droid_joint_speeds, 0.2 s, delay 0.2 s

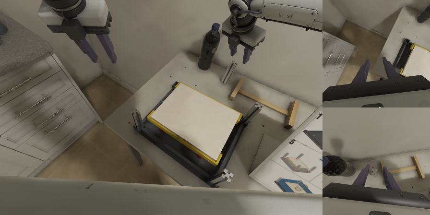R joints 97 25 -107 66 -109 82 -84, 661 -292 959, 31 -41 -86, -79 -61 0, 51. L joints 117 45 -106 107 -86 79 -119, 506 200 1049, 30 0 -96, 0 -100 0, 50. Torso joints 374. Base. Head 3 56. Camera 141 4 1331, 56 3 -83, 5 -100 0

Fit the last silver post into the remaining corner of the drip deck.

[-0.04, 0.00, -0.02, 0.04, -0.05, -0.05, 0.03, 0.61, 0.00, 0.00, 0.00, 0.00, 0.00, 0.00, 0.00, 0.61, 0.000, 0.000, 0.000, 0.00, 0.00, 0.00]
